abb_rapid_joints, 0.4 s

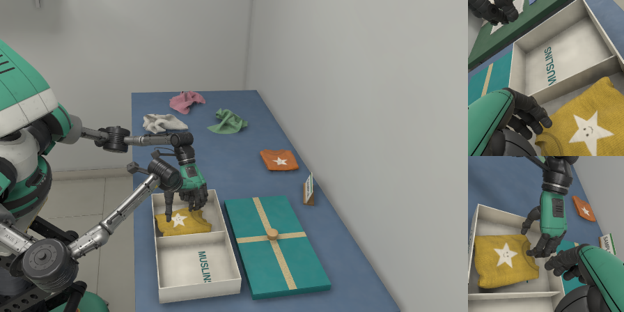R joints 89 34 -64 91 93 -75 -19, 542 -31 204, 0 0 -100, 30 95 1, 91, tips 15 -6 124, 21 100 126, 4 100 125, -12 101 121, -28 100 105. L joints 57 38 -36 94 73 -79 -26, 559 138 88, 0 0 -100, -48 88 0, 44, tips 15 -17 124, 21 -76 125, 4 -76 125, -13 -76 122, -28 -79 109. Torso joints 207. Base. Camera 680 -1005 990, 2 85 -52, 100 2 7
T_ROB_R: MoveAbsJ [89.4,34.3,-63.5,90.8,93.0,-75.0,-18.8], vmax, fine, tool0;
T_ROB_R: g_MoveTo 91.2;
T_ROB_R: Set_thumb [14.8,-6.3,124.3];
T_ROB_R: Set_index [21.1,99.9,125.7];
T_ROB_R: Set_middle [4.0,100.1,125.1];
T_ROB_R: Set_ring [-12.3,101.0,121.3];
T_ROB_R: Set_little [-28.1,100.3,104.5];
T_ROB_L: MoveAbsJ [56.8,38.2,-36.5,94.3,73.3,-79.1,-25.9], vmax, fine, tool0;
T_ROB_L: g_MoveTo 43.9;
T_ROB_L: Set_thumb [15.2,-17.3,124.2];
T_ROB_L: Set_index [20.8,-76.2,125.1];
T_ROB_L: Set_middle [4.0,-76.2,125.0];
T_ROB_L: Set_ring [-12.7,-76.4,121.6];
T_ROB_L: Set_little [-27.6,-78.8,109.4];
Set_torso [206.7];
Set_base [0.0,0.0,0.0];

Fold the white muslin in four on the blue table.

T_ROB_R: g_MoveTo 91.4;
T_ROB_R: Set_index [21.0,100.1,125.7];
T_ROB_R: Set_middle [4.1,99.6,125.2];
T_ROB_R: Set_ring [-12.3,101.1,121.3];
T_ROB_R: Set_little [-27.9,99.9,104.2];
T_ROB_L: MoveAbsJ [59.3,43.8,-31.2,93.5,77.2,-83.3,-25.2], vmax, fine, tool0;
T_ROB_L: g_MoveTo 43.7;
T_ROB_L: Set_thumb [15.0,-16.6,123.8];
T_ROB_L: Set_index [20.7,-76.8,125.1];
T_ROB_L: Set_middle [4.0,-76.6,125.0];
T_ROB_L: Set_ring [-12.6,-75.9,121.6];
T_ROB_L: Set_little [-27.6,-79.0,109.4];
Set_base [0.0,0.1,0.0];
